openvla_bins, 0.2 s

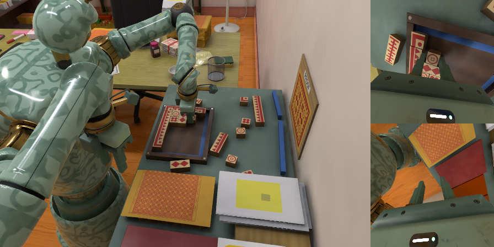R -161 88 614, 6 74 67, 87 29 -40, 39. L 23 -29 1019, 10 56 82, -15 82 -55, 35. Base. Camera 1511, -6 -73 -68

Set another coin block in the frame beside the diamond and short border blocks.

128 128 128 128 128 128 91 129 123 132 130 128 128 81 128 128 128
